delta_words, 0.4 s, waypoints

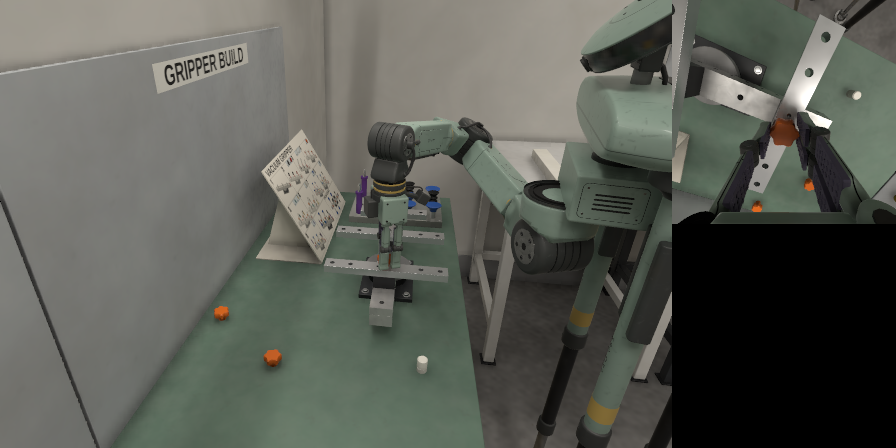R 101 476 793, 0 100 0, 22 0 -97, 32. Base. Camera 644, -1 45 89, 100 1 0

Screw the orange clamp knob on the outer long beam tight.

R near 1 cw 56 close 10 B500500500
